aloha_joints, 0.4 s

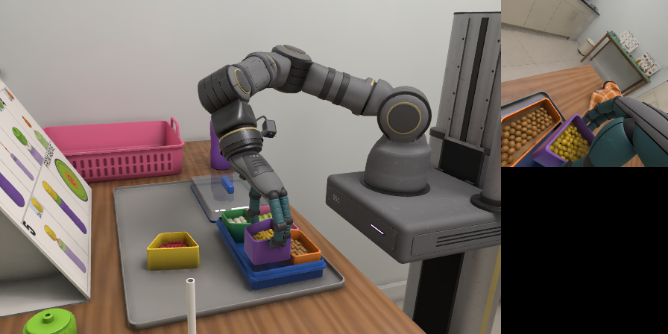R joints 38 71 88 93 -41 63 -54, 448 214 81, -1 1 -100, -19 98 1, 52, tips 13 7 104, 18 73 105, 4 70 105. Torso joints 489. Base. Camera 658 731 368, -31 -89 -32, -94 33 2
[0.659, 1.247, 1.537, 1.625, -0.724, 1.100, -0.946, 0.65, 0.013, 0.007, 0.104, 0.018, 0.073, 0.105, 0.004, 0.070, 0.105, 0.489, 0.000, 0.000, 0.000]

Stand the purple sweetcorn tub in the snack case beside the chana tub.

[0.667, 1.259, 1.517, 1.648, -0.735, 1.075, -0.951, 0.47, 0.014, 0.018, 0.104, 0.018, 0.065, 0.105, 0.004, 0.066, 0.105, 0.489, 0.000, 0.000, 0.000]
